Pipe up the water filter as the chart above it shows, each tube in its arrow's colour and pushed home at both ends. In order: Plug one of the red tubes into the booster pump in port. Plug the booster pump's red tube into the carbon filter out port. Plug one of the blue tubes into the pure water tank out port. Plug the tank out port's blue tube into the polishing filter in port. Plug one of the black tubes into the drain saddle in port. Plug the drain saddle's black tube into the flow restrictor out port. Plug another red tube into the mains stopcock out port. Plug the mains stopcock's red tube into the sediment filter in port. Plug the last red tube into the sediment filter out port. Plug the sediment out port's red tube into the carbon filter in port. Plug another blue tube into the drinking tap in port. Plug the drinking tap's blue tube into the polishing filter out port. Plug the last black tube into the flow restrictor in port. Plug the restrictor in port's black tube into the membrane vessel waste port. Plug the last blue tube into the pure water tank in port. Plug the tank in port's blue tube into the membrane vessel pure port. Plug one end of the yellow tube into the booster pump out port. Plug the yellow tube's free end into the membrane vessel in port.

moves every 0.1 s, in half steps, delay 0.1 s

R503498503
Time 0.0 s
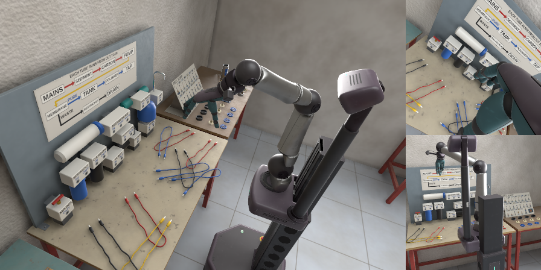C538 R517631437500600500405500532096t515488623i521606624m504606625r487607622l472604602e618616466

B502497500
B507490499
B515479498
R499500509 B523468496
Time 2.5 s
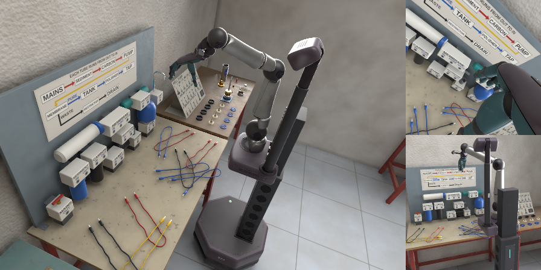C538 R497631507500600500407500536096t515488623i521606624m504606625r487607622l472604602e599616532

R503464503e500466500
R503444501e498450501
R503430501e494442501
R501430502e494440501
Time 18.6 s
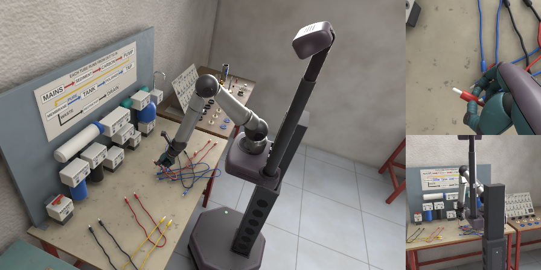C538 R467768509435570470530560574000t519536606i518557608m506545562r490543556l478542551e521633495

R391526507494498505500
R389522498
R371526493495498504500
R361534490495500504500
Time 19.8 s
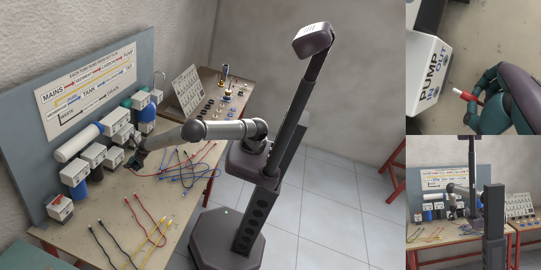C538 R431778507434567466528564571000t519536606i518557608m506545562r490543556l478542551e515667467

hold
hold
R503498503
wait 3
R486496498496486491500
R471494496493474481500
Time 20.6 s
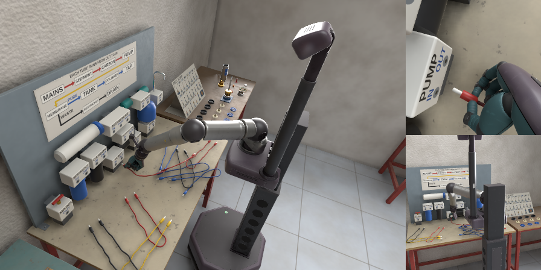C538 R431778507434567466528564571000t519536606i518557608m506545562r490543556l478542551e514667468

R464494499493474481500
R469496505
R477498506
R481498507
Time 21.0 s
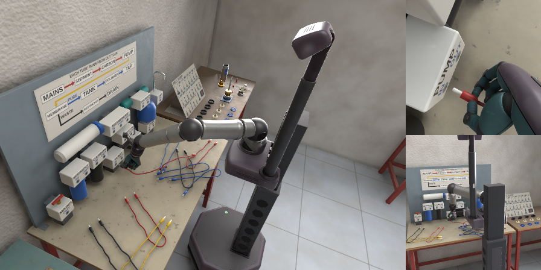C538 R426778506444571457525564573000t519536606i518557608m506545562r490543556l478542551e512670473

R484498508
R488498508
R492498506
hold
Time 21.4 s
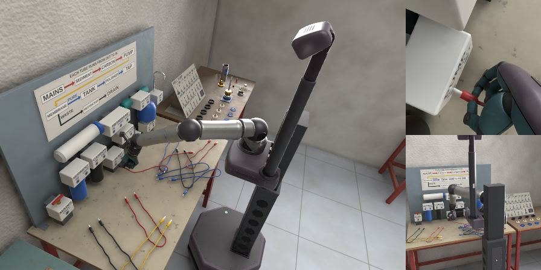C538 R424778507445571456525564573000t518536605i518558608m506545562r490543556l478542551e511672474

hold
hold
hold
R500492504498504496500
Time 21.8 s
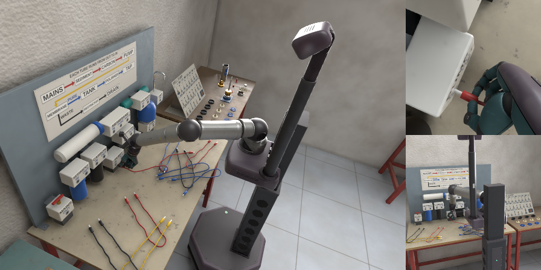C538 R423778507445571456525564573000t518536605i518558609m506545562r490543556l478542551e511673474

R499490507497508493500
R493490508497510493500
R489490510t504527478i509466469
R483490510
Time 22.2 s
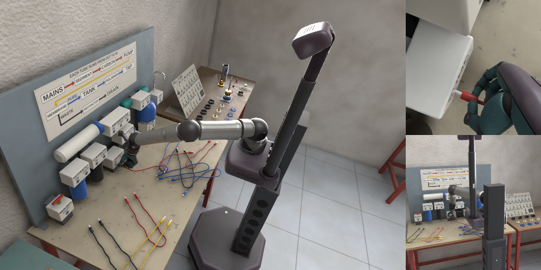C538 R423777508446572457530564571000t518537605i518558609m506545562r490543556l478542551e510674475

R480488509
R476488511
R476488509
R474488510
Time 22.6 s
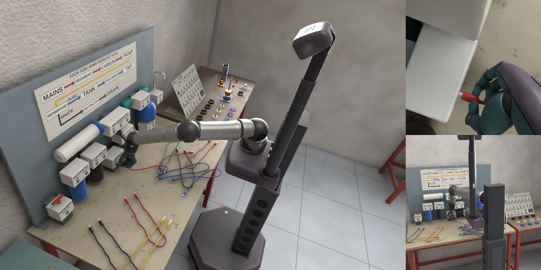C538 R421777508446573457531564570000t516537605i518559609m506545562r490543556l478542551e510676476

R472488511
hold
hold
hold
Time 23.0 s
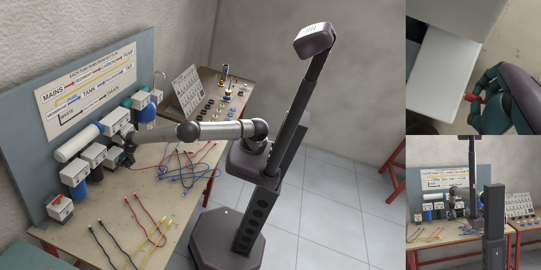C538 R420777509446573457532564570000t514538605i518560609m506545562r490543556l478542551e509677478

hold
hold
R491492504t507522486i507470479
R497496503501500502500t502508496i502488495
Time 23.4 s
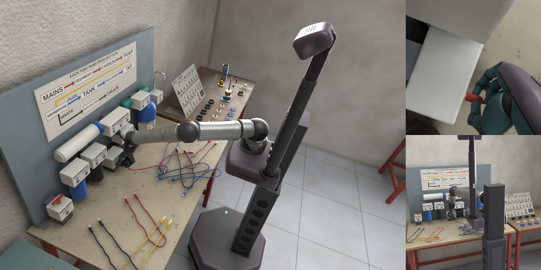C538 R419777509446573458532564570000t513538605i518560609m506545562r490543556l478542551e509677478

R501496502t500499500i500501500
R504496498501502502500t501497500i500504500
R513498494503510505500t501495500i499506500
R525500488505520511500t503493501i500505499m500499505r500498504l501498502
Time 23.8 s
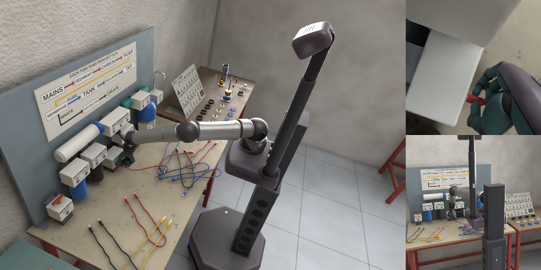C538 R419777509445572459532564570004t514535605i518563609m506545562r490543556l478542551e510676477

R534500484t503495501i500502499m500498507r500499503l500499503
R540500486503514507500i500499499m500499508r500498507l501498506
R531500490i500498499m500499507
Rt501500500r500499504l500499502
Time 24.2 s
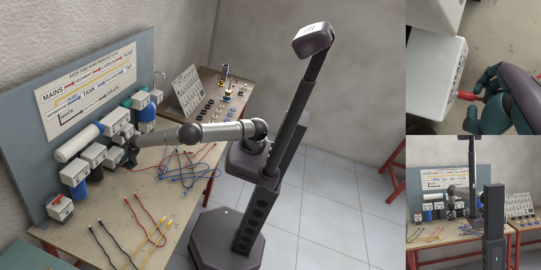C538 R424777507438571465535564568008t516530606i517564608m506544571r490541562l479540556e512674470

Rm500500502r500500503l500500502
Rm500500501
Rr500500502
Rm500500501l501500501
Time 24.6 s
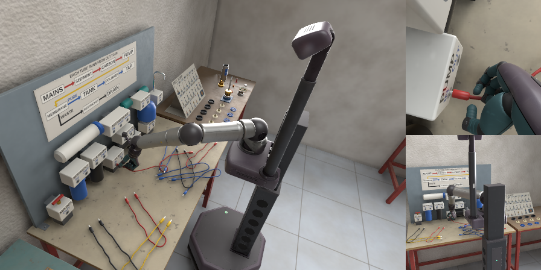C538 R425778507438571465535564568008t517530606i518564608m506543573r490541565l478539558e513673469

Rt500504500i500495500r500499501l501500501
hold
R503498501500498500500i500495500
Rt501502501i501495500
Ri501495500
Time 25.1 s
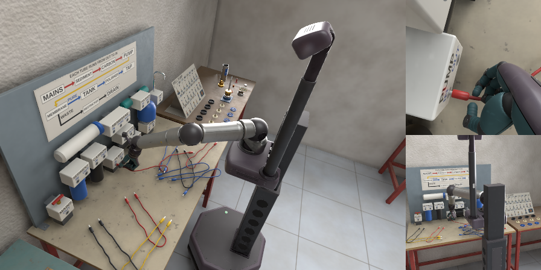C538 R425778507439571465535564568002t517534606i518559608m506543574r490540566l479539559e513673469

R503498501500498500500t500502500i501494499
Rt500503499i501494499
R500498500i500494499
R500498500500502500500t500503500
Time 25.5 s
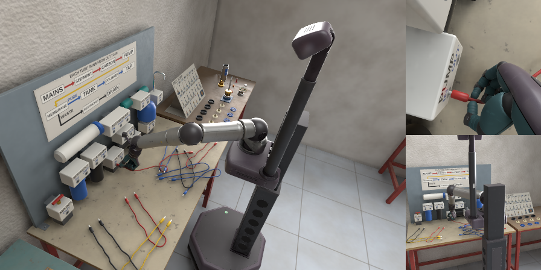C538 R425778507439571465535564569000t518536606i519555609m506543574r490540566l479539559e513673469

R494498501t500503500i500499499
R488496503t500504500
R483496506t500505500
R480494509
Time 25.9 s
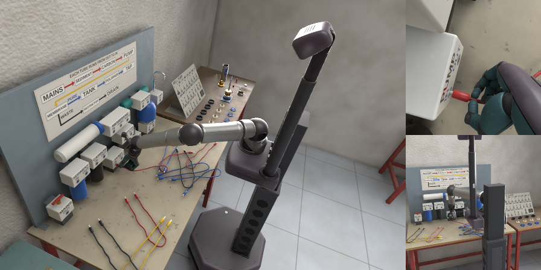C538 R424778507439571465535564568000t516539606i518556609m506543574r490540566l479539559e513674470

R479494512t501500500
R478492510t504512492i503485491m500500499r500500499l500500499
R481492511t507523482i506475479m500500497r500500497l500500497
Rt510530474i508469470
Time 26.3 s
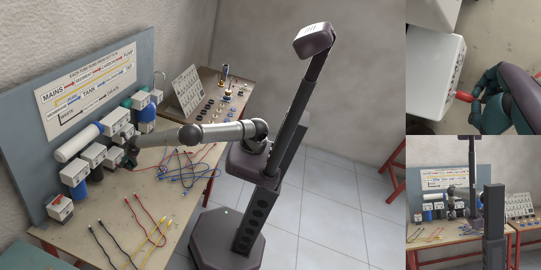C538 R423778507439572465536564568000t513541604i519556609m506543573r490540565l479539558e512676471

Rt510529476m500500497r500500497
Rt510527477i508470472m500500497r500500497l501501498
Rm500500497l501501498
Rm500500497r500500497l501501498
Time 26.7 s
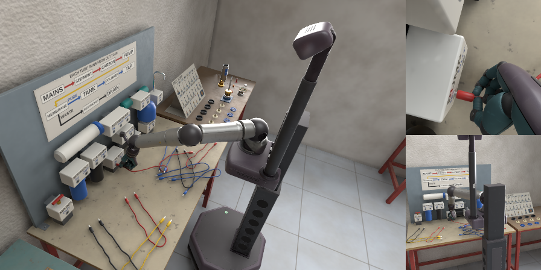C538 R422778507439571465536564568000t513545603i518559608m506543569r490540562l479540555e512676471

R488490508m500500497r500500497l500500498
R485488507m500500497l500500498
R484486503m500500497r500501497l500500498
Rm500500497l500501498
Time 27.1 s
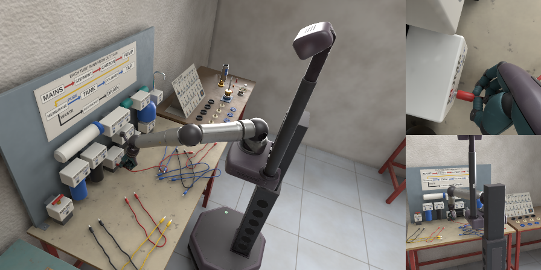C538 R422778507439572465536564568000t513545603i518559608m507543565r490540559l479540553e512676471

Rm500501498
Rt510524479r500501498
Rm500501499l500501499
hold
Rr499501499
hold
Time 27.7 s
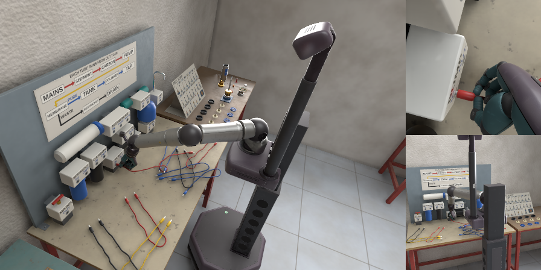C538 R422778507439572465537564568000t513546603i518560607m506545563r490543557l478542551e512676471

R482488504
R479486503
R479484503
R481484507
R483484510
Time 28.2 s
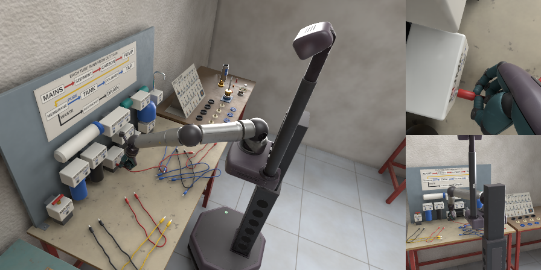C538 R422778507439572465537564568000t512547602i518561608m506545563r490543557l478542551e512676471

R485486511
R488488508
R488490508
R486490504
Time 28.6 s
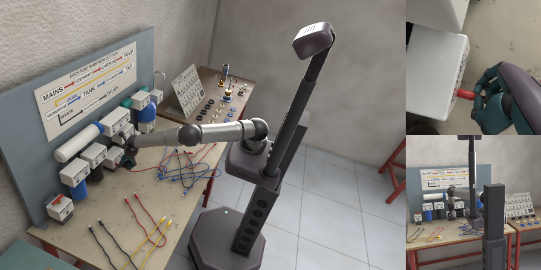C538 R421778507439571465536564568000t512547602i518561608m506545563r490543557l478542551e512676471

hold
R486488504
R486486504
hold
R487486506
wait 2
R493492503501498502500t510521480i508467475
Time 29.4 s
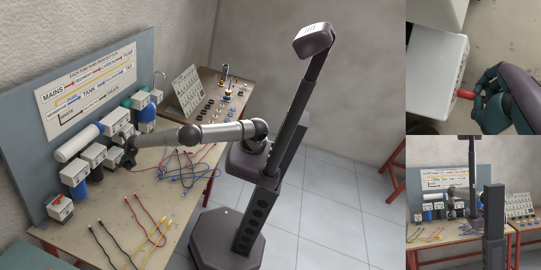C538 R421778507439572465537564568000t512547602i518561608m506545563r490543557l478542551e512677471

R499498503500500500500t508514488i506473482m500500503r500499501l500499501
R501498502t506497500i502490495m500498507r500498504l501498505
R504496500t504482504i500504500m500500508r500498508
R510488502t504481504i499508500m500500506r500499505l500499504
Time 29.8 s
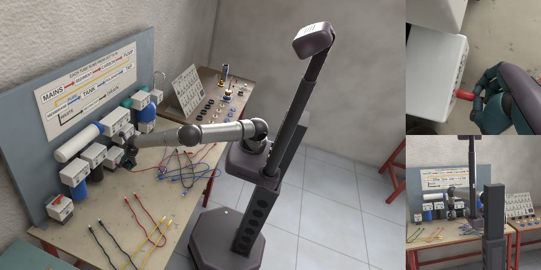C538 R422778507439572466537564568000t513541603i518559607m507543569r490541561l479540555e512677471

R523478502t505481505i498510500m500500502r500500504
R560474501502506499500t503491502m500500504r500500504l500500502
R597466495505514497500t501499500i500501500r500500503
R634462500511534495500
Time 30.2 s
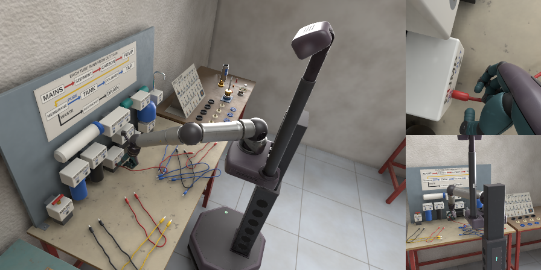C538 R428775507439572467538563567016t518525607i517569607m507544574r490540566l478540557e514670467

R658464513516554492500t499502499i500498500l500500501
R666468531517570490500t499501500
R664474545520578486500
R654478557519582484500
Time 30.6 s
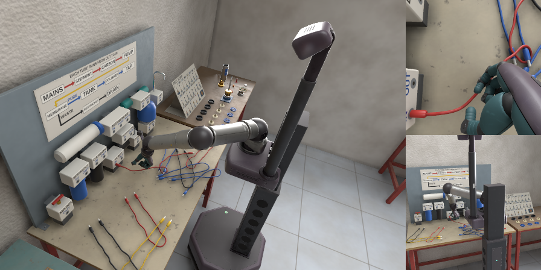C538 R451770511436577492560556557013t517527607i517567607m507544574r490541566l478540558e525665451

R644482563518584481500l501499501
R636486569517584479500
R628490573514584478500
R624494577513584476500
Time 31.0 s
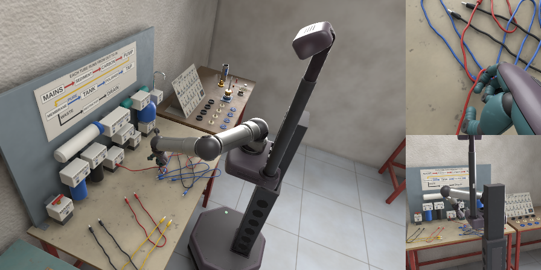C538 R472768522448582524584545530013t517527607i517567607m507544574r490541566l479539559e530671444

R616494579511584475500
R613498582508584474500
R607500583505584473500
R603502585503582472500
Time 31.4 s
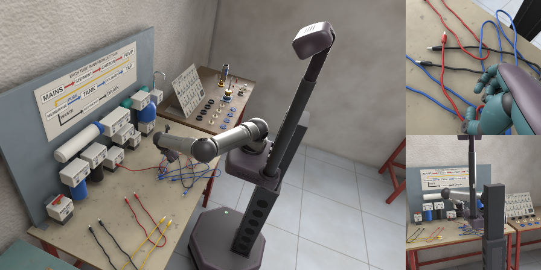C538 R490768534474585546594532492013t517527607i517567607m507544574r490541566l479539559e525676449

R597504585499582474500
R590508589497582475500
R583510589493582475500
R576516593491582476500
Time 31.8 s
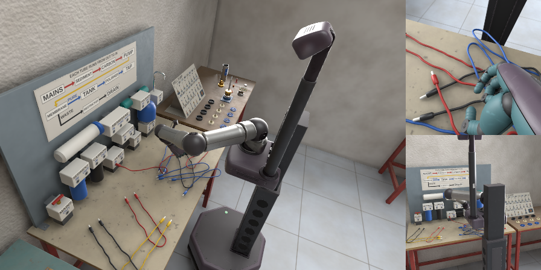C538 R505769548507587549586520453013t517527607i517567607m507544574r490541566l479539559e514681465

R567518592487582477500
R551526595485582478500
R535532594484580481500
R509536582486566484500
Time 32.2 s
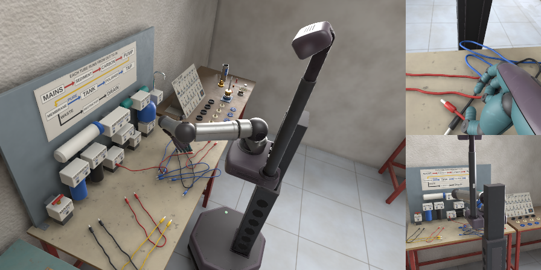C538 R515773561536587534559506420013t517527607i517567607m507544574r490541566l479539559e506687493

R488536565489548490500
R483526539
hold
hold
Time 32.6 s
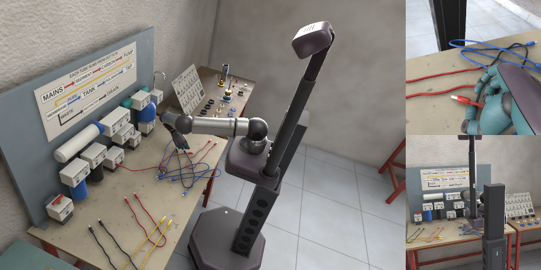C538 R513778569546586521542500409013t517527607i517567607m507544574r490541566l479539559e506692512

hold
R501500502
hold
R504502500500502500500
R520518495
R536538492500504500500
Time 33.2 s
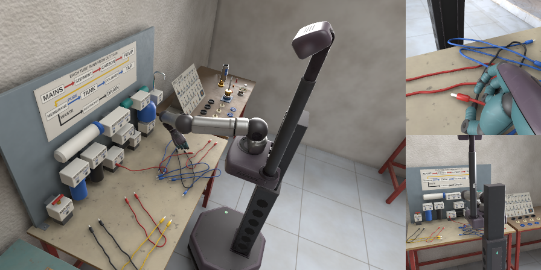C538 R513778569546587520541500409013t517527607i517567607m507544574r490541566l479539559e506693512

R541554490501506502500
R536560492
R522556494
R513546499
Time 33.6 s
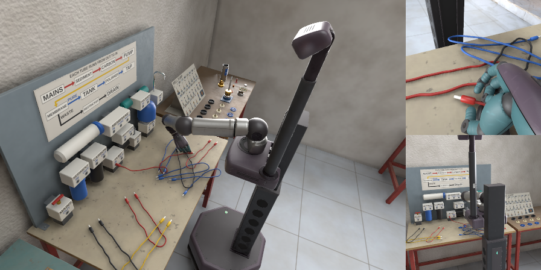C538 R519786567546587520539500408013t517527607i517567607m507544574r490541566l479539559e506697512

R506534499
R503526501
hold
hold
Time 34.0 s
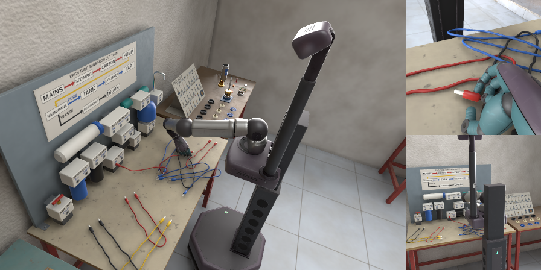C538 R519791567546587519538500408013t517527607i517567607m507544574r490541566l479539559e507700513

hold
Rm499499501r501499500
hold
Rm499499502
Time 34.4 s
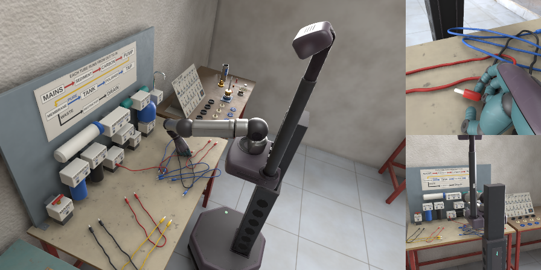C538 R519791567545587519538500408013t517527607i517567607m506544573r490540566l479539559e507700514

hold
Rt501505500i501495501m500500502
R503502501r499501500
hold
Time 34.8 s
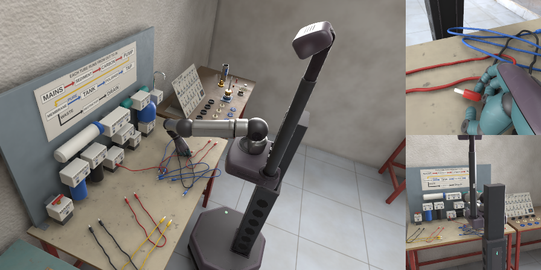C538 R519791567545587519539500408009t517529607i518565608m506543573r491540566l479539559e507700513

R503502501501498497500i500499499
Rt500501500r500500501
Rt500499500i500499499
R503502501500498500500t500504497i501491496m500501500r500500499l500500499
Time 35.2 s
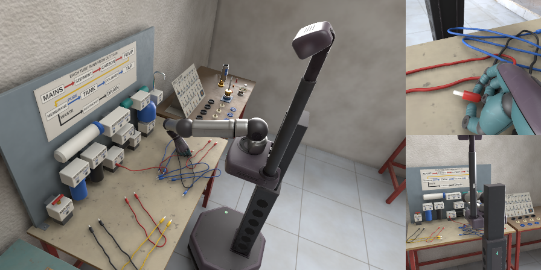C538 R519791567546587520539500408005t518532607i518563608m506543573r490540565l479539559e507700513

R503502501500498500500t502517490i504480489m500501498r500500498l500500498
Rt504527481i507472480m501500497r500500497l501500497
Rt504529479i507472477m500500497r500500497
R503500501500498500500t504526482i506475480m500500497r500500497l501501497
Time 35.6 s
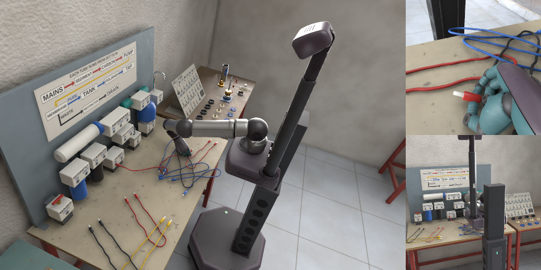C538 R519792567545587520540500408000t519540602i520551603m506543568r490540563l479539557e507700513

Ri505479484m500500497r500500497
R503496501t503522484i505480485m500500497r500500497l500500498
R501488502500504500500t502520486i504481487m500500497r500501497l500500498
R501476502500506500500t502518488i504482489m500501498l500500498
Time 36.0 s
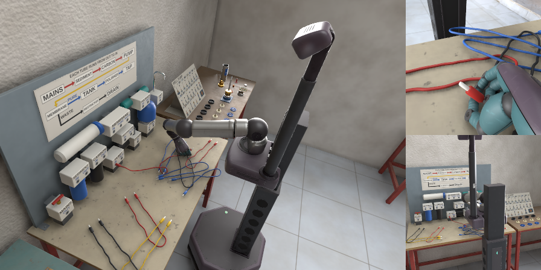C538 R519792567545587520541500409000t519541605i519551606m506544564r490540560l479540554e507700513

R501460502t502517488i504483489m500501498r500501497l500501498
R507450492501508502500t503521484i505480484m500501499l500501498
R510458489501508502500t504525480i506478480r500501498
Rt504528477i506476477l500501499
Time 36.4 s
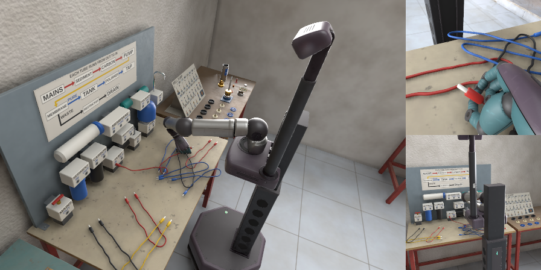C538 R520786567546587519537500407000t518541606i519550607m506545562r490541557l478541552e506695511

R506488495500504500500t505530474i507474474r499502499
Rt506530472i508473472m500500501
Rt506530471i508472471
hold
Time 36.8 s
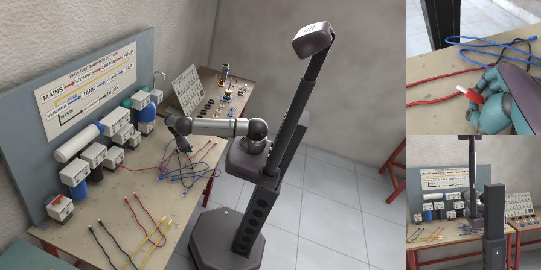C538 R520784566546587518535501406000t518543606i519551607m506545562r490543556l478542551e506694511

hold
R506504508498484505500
R508510516495468509500
R511518524492454512500
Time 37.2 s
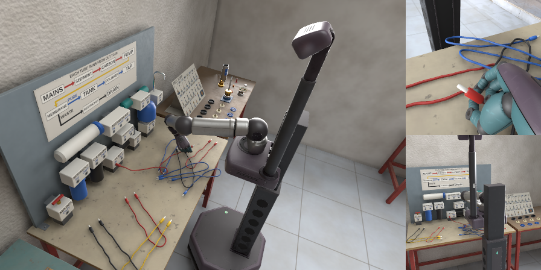C538 R520784566544588519538501408000t518543606i519552607m506545563r490543556l478542551e506694510

R513522527491448513500
R511528524492454510500
R511530519493462510500
R509530514496476506500
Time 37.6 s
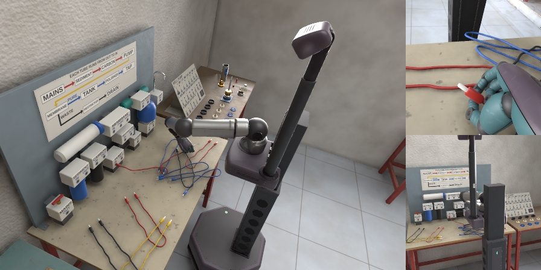C538 R521788570533591525560500420000t518543606i519552607m506545563r490543556l478542551e506696507

R505524506
R503516503
hold
hold
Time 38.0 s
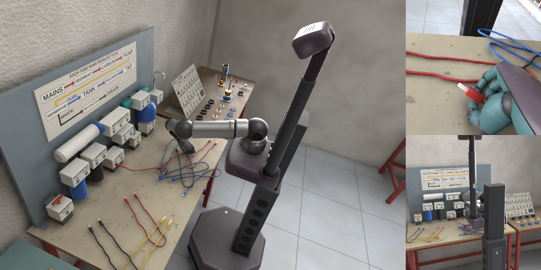C538 R522791571530592526566500425000t518543606i519552607m506545563r490543556l478542551e506697507

hold
hold
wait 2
R502500499
hold
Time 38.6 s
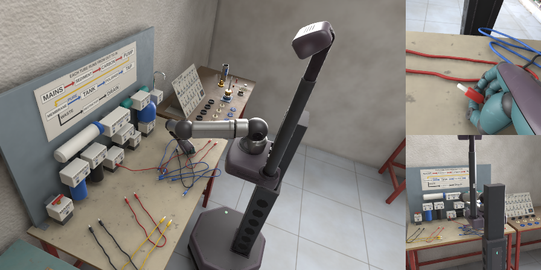C538 R522792571529592526566500425000t518543606i519552607m506545563r490543556l478542551e506697507

hold
Rt506528473i508472472
R503500501500498500500t503517484i505482484m500500502r500499502l500499501
Rt500498497i500502497m500499505r500498506l501497504
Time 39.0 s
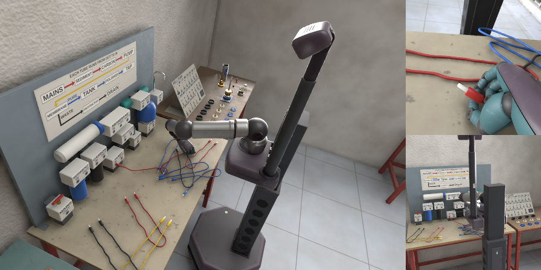C538 R522792571529592526566500425000t518543606i519552607m506545563r490542556l478541551e506697507

Rt499485501i498515500m500499510r500498509l500499506
R502500499500498500500t499484502i498516501m500499510l501499505
Rt499485503i498513502m500500509r500500505
R502500499500500500500t499494500i499506501m500500505l501500502
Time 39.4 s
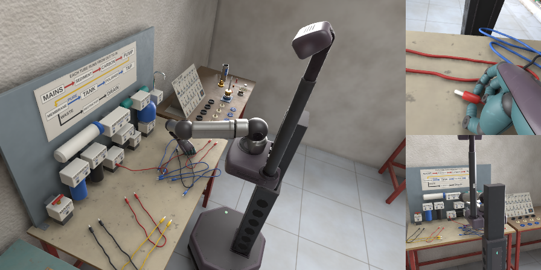C538 R522792571529592526567500425012t517528607i517566608m507544573r490540564l478539557e506697506

R503502501500502500500t500499499i500502500m500500502r500500503
Ri500500499l500500502
R503504501i500499500
Rm499500500
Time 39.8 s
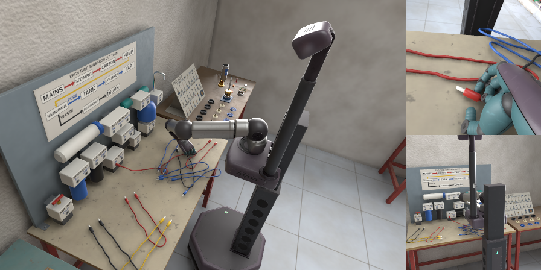C538 R522792571529592526566500425014t517526606i517568607m507544575r490540566l478539559e506697507

Rr501500502
hold
hold
R504500500490506511500r500500502
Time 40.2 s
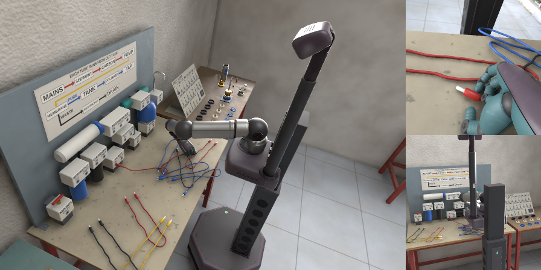C538 R522792571529592526566500425014t517527606i517568608m506544574r491540566l478539559e506697507

R506500499481510522500
R507502501481512522500
R506504499r499501501
R504504500m501500500r499501500
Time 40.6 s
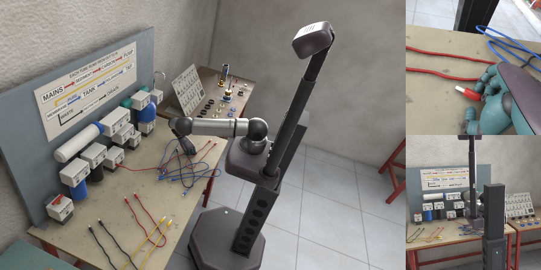C538 R522792571521596517562500422013t517527606i517568608m506544574r491540568l478539559e506694512

hold
hold
Rr500500499
Rt500499501
hold
